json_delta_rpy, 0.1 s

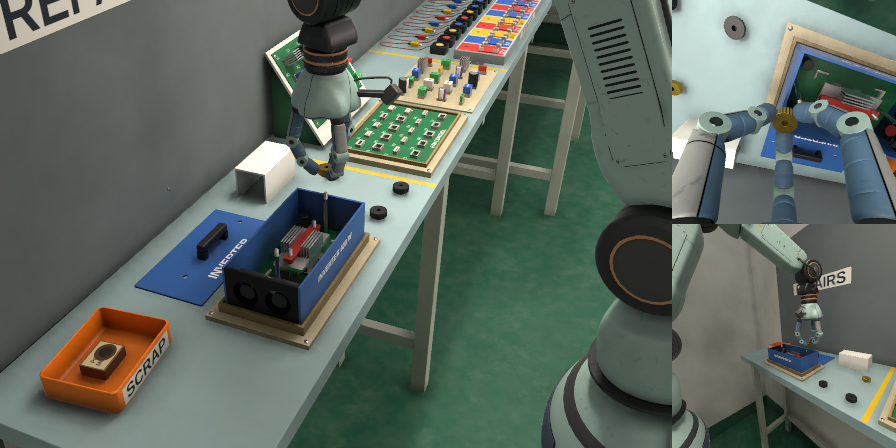R 412 -129 125, 0 0 -100, 23 97 -1, 19, tips 0 -17 146, 16 9 146, -15 9 146. Base. Camera 48 700 613, 33 -77 -54, -92 -39 0

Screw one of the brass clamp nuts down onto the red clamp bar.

{"arm": {"position": {"x": -0.8, "y": 22.5, "z": 0.1}, "rotation": {"roll": -0.1, "pitch": 0.2, "yaw": 2.2}, "grip": 0.03}}
